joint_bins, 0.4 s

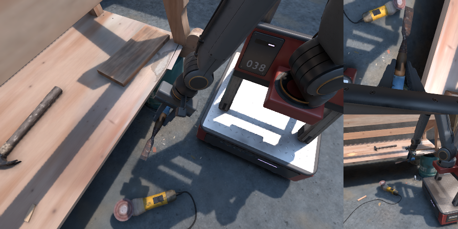R joints 58 15 143 9 -2 -76, 426 -384 385, 21 -34 -91, 12 -92 37, 28. Torso joints 132. Camera 687 -200 991, -43 -23 -87, -45 89 -1

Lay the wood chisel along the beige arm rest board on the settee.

146 116 126 192 146 51 0 128
